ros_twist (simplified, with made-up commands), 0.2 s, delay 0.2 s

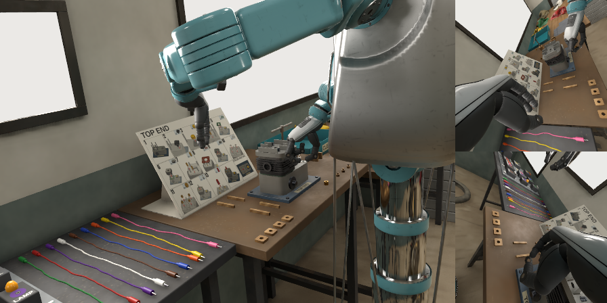R 285 -34 137, 1 0 -100, 71 71 1, 4, tips 18 32 107, 18 60 107, 7 44 65. L 390 269 275, 0 0 -100, -57 82 0, 18, tips 15 -30 124, 21 -63 126, 4 -63 126. Base. Camera -250 957 498, 61 -74 -26, -79 -61 -10

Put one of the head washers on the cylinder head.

right_twist: {linear: {x: 0.080, y: -0.049, z: 0.079}, angular: {x: 0.01, y: 0.00, z: -0.39}}
right_gripper: {position: 0.000}
right_thumb: {thumb_x: 0.000, thumb_y: 0.000, thumb_z: 0.000}
right_index: {index_x: 0.000, index_y: 0.000, index_z: 0.000}
right_middle: {middle_x: 0.000, middle_y: 0.000, middle_z: 0.000}
left_twist: {linear: {x: 0.000, y: 0.000, z: 0.000}, angular: {x: 0.00, y: 0.00, z: 0.00}}
left_gripper: {position: 0.019}
left_thumb: {thumb_x: 0.000, thumb_y: 0.000, thumb_z: 0.000}
left_index: {index_x: 0.000, index_y: 0.000, index_z: 0.000}
left_middle: {middle_x: 0.000, middle_y: 0.000, middle_z: 0.000}
cmd_vel: {linear: {x: 0.000, y: 0.000}, angular: {z: 0.00}}
